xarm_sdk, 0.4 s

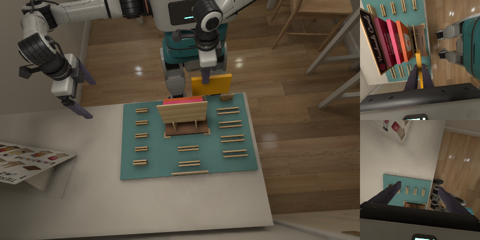R 373 -429 263, -1 0 -100, -100 6 1, 128. L 352 -6 251, 6 0 -100, -100 6 -6, 13. Base. Camera 760 -97 888, -38 -3 -93, 12 99 -8
right.set_servo_cartesian([373.3, -429.0, 263.3, 179.7, 0.1, -93.2])
right.set_gripper_position(848)
left.set_servo_cartesian([352.1, -6.1, 251.1, -176.7, 0.5, -93.5])
left.set_gripper_position(88)
base.move(0.0, 0.0, 0.0)

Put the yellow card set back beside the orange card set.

right.set_servo_cartesian([373.2, -428.8, 263.4, 179.7, 0.2, -93.2])
left.set_servo_cartesian([353.0, -98.5, 243.1, -176.3, 0.1, -93.5])
left.set_gripper_position(60)
